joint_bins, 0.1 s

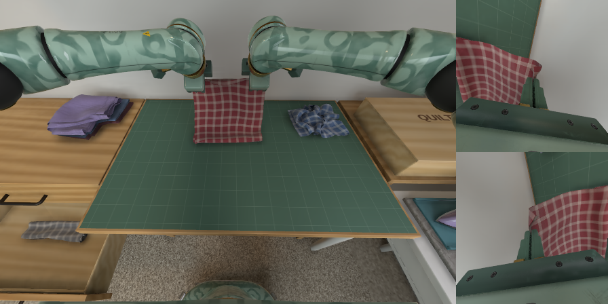R joints 109 21 -97 86 77 -82 9, 692 -80 1007, 72 0 -69, -69 1 -72, 2. L joints 110 22 -100 88 77 -80 8, 689 87 1003, 72 0 -70, 70 -1 72, 2. Torso joints 253. Base. Head 0 52. Camera 179 0 1281, 62 0 -78, 0 -100 0

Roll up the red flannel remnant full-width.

123 125 127 119 120 135 124 3 123 124 128 119 122 135 124 4 128 128 128 128 128 128
